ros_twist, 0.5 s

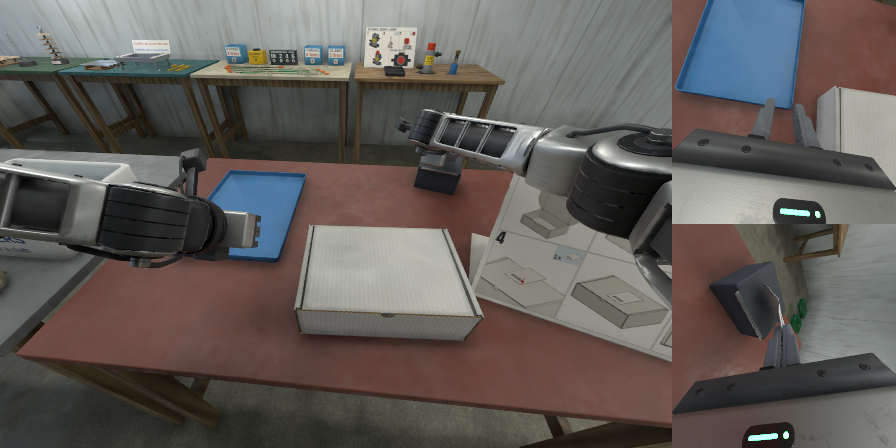R 747 -242 156, 72 -48 -49, 47 -17 86, 0. L 432 186 136, 69 -3 -72, -6 -100 -2, 26. Base. Head 3 42. Camera 124 5 441, 74 4 -67, 6 -100 0

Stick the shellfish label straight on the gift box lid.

right_twist: {linear: {x: -0.184, y: 0.096, z: 0.039}, angular: {x: 0.01, y: 0.07, z: 0.19}}
right_gripper: {position: 0.000}
left_twist: {linear: {x: 0.000, y: 0.000, z: 0.000}, angular: {x: 0.00, y: 0.00, z: 0.00}}
left_gripper: {position: 0.026}
cmd_vel: {linear: {x: 0.000, y: 0.000}, angular: {z: 0.000}}
head: {pan: 0.00, tilt: 0.00}
